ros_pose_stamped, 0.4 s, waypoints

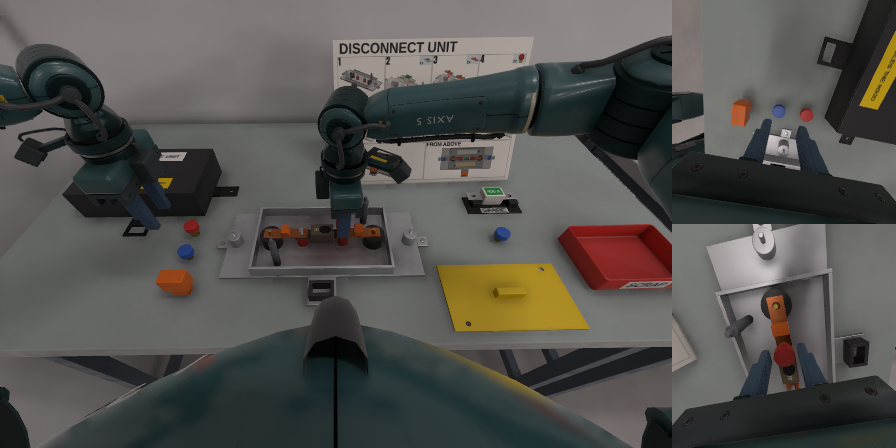R 445 -13 59, 0 0 -100, -100 -6 0, 36. L 419 295 115, 0 0 -100, 100 1 0, 35. Base. Head 0 50. Camera 106 0 458, 64 0 -77, 0 -100 0
right_pose: {position: {x: 0.4452, y: -0.0133, z: 0.0591}, orientation: {x: -0.728, y: 0.686, z: -0.001, w: 0.000}}
right_gripper: {position: 0.0360}
left_pose: {position: {x: 0.4192, y: 0.2952, z: 0.1154}, orientation: {x: 0.705, y: 0.709, z: 0.000, w: 0.000}}
left_gripper: {position: 0.0351}
base: {forward: 0.0000, left: 0.0000, turn_left: 0.000}
head: {pan: -0.001, tilt: 0.873}

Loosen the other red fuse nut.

right_pose: {position: {x: 0.4447, y: -0.0137, z: 0.0586}, orientation: {x: -0.329, y: 0.944, z: -0.001, w: -0.001}}
left_pose: {position: {x: 0.4185, y: 0.2955, z: 0.1158}, orientation: {x: 0.703, y: 0.711, z: -0.001, w: -0.001}}
base: {forward: -0.0002, left: -0.0003, turn_left: 0.000}
